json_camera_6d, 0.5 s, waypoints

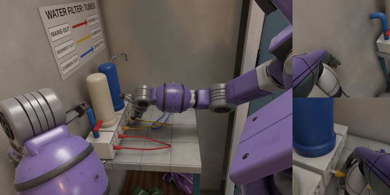R -70 116 922, -32 85 41, 16 -38 91, 3, tips 16 34 106, 18 58 107, 7 45 63, -10 43 56. L -222 171 437, 10 87 48, 84 18 -51, 96, tips 15 12 123, 21 -106 124, 4 -106 125, -13 -107 122. Base. Camera 555, -10 -87 -48
{"right": {"position": [-0.070, 0.116, 0.922], "rotation": [-0.932, -0.362, 0.019, 0.165, -0.378, 0.911], "gripper": 0.003, "thumb": [0.016, 0.034, 0.106], "index": [0.018, 0.058, 0.107], "middle": [0.007, 0.045, 0.063], "ring": [-0.010, 0.043, 0.056]}, "left": {"position": [-0.222, 0.171, 0.437], "rotation": [0.536, -0.452, 0.714, 0.838, 0.181, -0.515], "gripper": 0.096, "thumb": [0.015, 0.012, 0.123], "index": [0.021, -0.106, 0.124], "middle": [0.004, -0.106, 0.125], "ring": [-0.013, -0.107, 0.122]}, "base": [0.000, 0.000, 0.000]}

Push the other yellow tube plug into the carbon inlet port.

{"right": {"position": [-0.073, 0.114, 0.924], "rotation": [-0.932, -0.363, 0.018, 0.164, -0.378, 0.911], "gripper": 0.000, "thumb": [0.019, 0.040, 0.103], "index": [0.020, 0.050, 0.103], "middle": [0.007, 0.045, 0.062], "ring": [-0.010, 0.043, 0.055]}, "left": {"position": [-0.223, 0.171, 0.437], "rotation": [0.535, -0.452, 0.714, 0.838, 0.180, -0.515], "gripper": 0.096, "thumb": [0.015, 0.012, 0.123], "index": [0.021, -0.106, 0.124], "middle": [0.004, -0.106, 0.125], "ring": [-0.013, -0.107, 0.122]}, "base": [0.000, 0.000, 0.000]}
